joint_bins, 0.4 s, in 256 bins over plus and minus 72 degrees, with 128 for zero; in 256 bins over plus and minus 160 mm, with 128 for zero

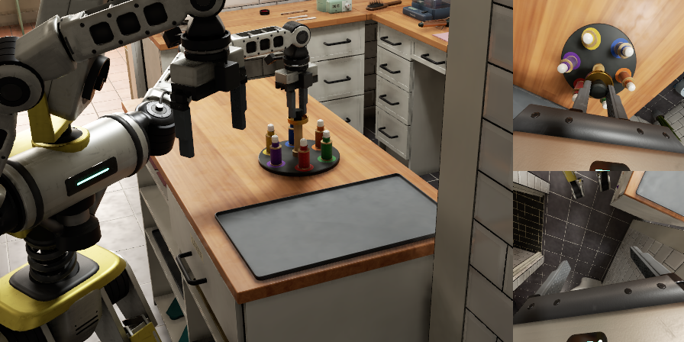R joints 152 -6 -131 51 -18 105 -137, 404 5 432, 0 0 -100, 0 100 0, 110. L joints 67 119 -78 52 104 -90 -79, 35 762 143, 0 0 -100, 23 97 0, 28. Torso joints 388. Base. Camera 1071 -747 848, -56 71 -43, 80 60 -5

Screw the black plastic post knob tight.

128 128 128 128 128 128 128 255 128 128 128 128 128 128 128 91 128 128 128 128
